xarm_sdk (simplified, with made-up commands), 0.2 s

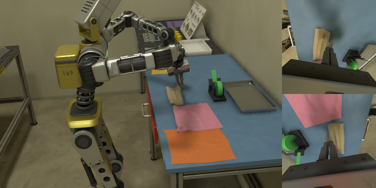R 475 61 1002, 16 21 -97, -99 0 -16, 7. L 476 232 1008, 16 -17 -97, 99 0 17, 2. Base. Camera 198 -1478 1713, 4 90 -44, 100 -7 -6
right.set_servo_cartesian([474.7, 61.0, 1002.1, -170.4, 11.8, -88.1])
right.set_gripper_position(55)
left.set_servo_cartesian([476.5, 231.9, 1007.5, 170.2, 9.7, 88.4])
left.set_gripper_position(13)
base.move(0.0, 0.0, 0.0)

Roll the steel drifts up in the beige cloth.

right.set_servo_cartesian([454.2, 62.0, 1006.1, -168.8, 11.5, -87.8])
right.set_gripper_position(60)
left.set_servo_cartesian([455.1, 233.3, 1011.5, 168.4, 9.5, 88.1])
left.set_gripper_position(7)
base.move(-0.1, 0.0, 0.0)
